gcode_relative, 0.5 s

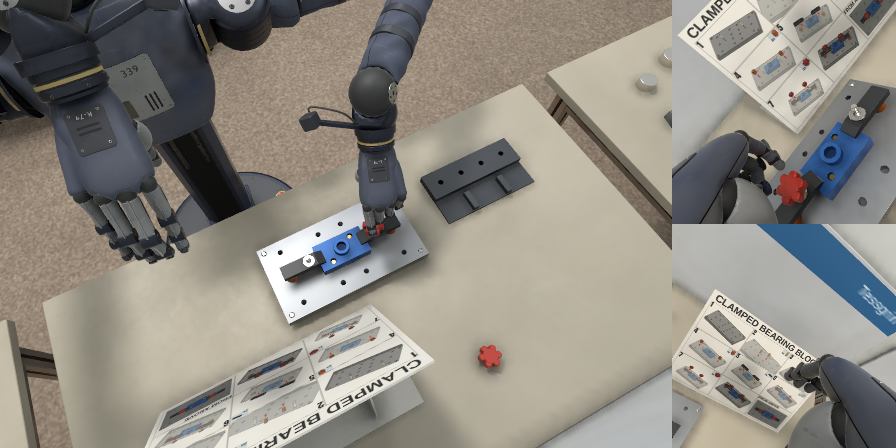R 437 54 403, 0 0 -100, 100 0 0, 96, tips 15 -12 123, 21 106 124, 4 106 125, -13 107 122, -28 104 102. L 408 323 106, 0 0 -100, -97 26 0, 49, tips 15 -1 124, 16 -88 126, 6 -43 74, -10 -40 66, -21 -39 60. Base. Camera 723 171 825, -40 11 -91, 36 93 -5

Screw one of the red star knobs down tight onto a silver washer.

T2 G91 G1 X14.0 Y0.1 Z-0.3 A0.0 B0.0 C0.0 S50.8
T2 M100 (index) 0.1 -1.4 0.2
